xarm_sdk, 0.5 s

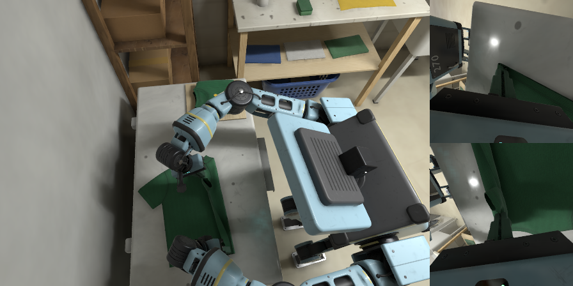R 556 -183 929, -39 0 -92, 92 -1 -39, 2. L 523 89 879, -64 1 -77, 77 -1 -64, 4. Base. Camera 565 239 1940, -8 -47 -88, -98 20 -3
right.set_servo_cartesian([556.3, -183.1, 929.2, -156.8, 0.0, 89.4])
right.set_gripper_position(19)
left.set_servo_cartesian([523.5, 89.4, 878.8, -140.2, -0.1, 89.4])
left.set_gripper_position(28)
base.move(0.0, 0.0, 0.0)

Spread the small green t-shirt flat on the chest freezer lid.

right.set_servo_cartesian([579.1, -183.1, 890.4, -151.9, -0.1, 89.3])
right.set_gripper_position(10)
left.set_servo_cartesian([524.8, 89.4, 875.8, -140.0, -0.2, 89.3])
left.set_gripper_position(9)
